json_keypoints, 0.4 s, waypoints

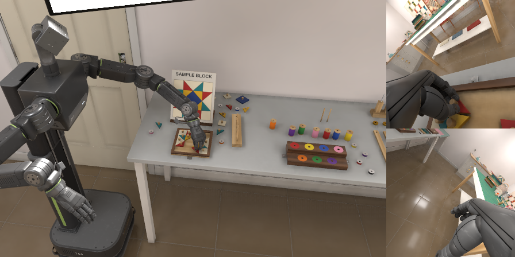R 356 -522 253, 0 0 -100, 98 -21 0, 81, tips 13 -10 103, 18 89 104, 3 90 105, -11 90 102, -24 88 86. L 662 80 30, 0 -1 -100, -59 80 0, 4, tips 12 -30 104, 21 -45 106, 5 -48 105, -8 -34 50, -18 -33 45. Base. Camera 845 -1132 1200, -12 75 -65, 99 15 -1
{"right": {"points": [356.6, -522.6, 373.4, 307.2, -512.1, 253.5, 405.7, -532.8, 253.4], "thumb": [12.6, -10.4, 103.3], "index": [17.7, 89.0, 104.3], "middle": [3.3, 89.6, 105.3], "ring": [-10.5, 89.9, 102.2], "little": [-23.7, 87.9, 85.7]}, "left": {"points": [662.1, 80.6, 149.6, 654.4, 89.5, 29.6, 668.9, 69.9, 29.7], "thumb": [12.0, -29.9, 104.5], "index": [20.5, -45.5, 105.7], "middle": [5.2, -48.3, 105.2], "ring": [-7.8, -34.3, 49.8], "little": [-17.6, -32.9, 45.0]}, "base": [0.0, 0.0, 0.000]}

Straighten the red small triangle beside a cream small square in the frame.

{"right": {"points": [356.7, -522.0, 373.6, 307.3, -511.5, 253.7, 405.7, -532.3, 253.5], "thumb": [12.5, -10.3, 103.3]}, "left": {"points": [661.9, 82.5, 147.6, 655.9, 90.1, 27.6, 666.8, 73.3, 27.6], "thumb": [13.0, -37.3, 102.4], "index": [19.5, -41.7, 104.4], "middle": [5.1, -45.1, 103.9], "ring": [-7.8, -34.5, 49.6], "little": [-17.6, -33.9, 45.0]}, "base": [0.0, -0.4, 0.000]}
